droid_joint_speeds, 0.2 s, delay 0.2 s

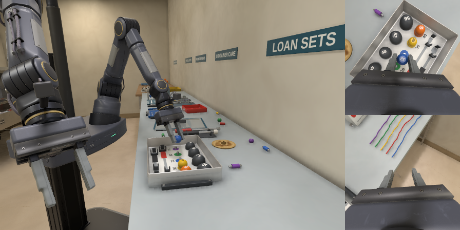R joints -10 26 -47 101 35 14 139, 532 -469 172, 57 -23 -79, -38 -93 0, 51. L joints -40 46 -29 110 75 8 95, 525 27 88, 47 -27 -84, -50 -86 -1, 30. Torso joints 527. Base. Camera 807 -670 366, -39 89 -24, 92 39 -3

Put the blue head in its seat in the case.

[0.03, -0.01, 0.03, 0.00, 0.01, -0.01, -0.02, 0.54, 0.71, 0.11, 0.89, -0.07, -0.87, -0.58, 0.50, 0.99, 0.003, 0.000, 0.000, 0.00]
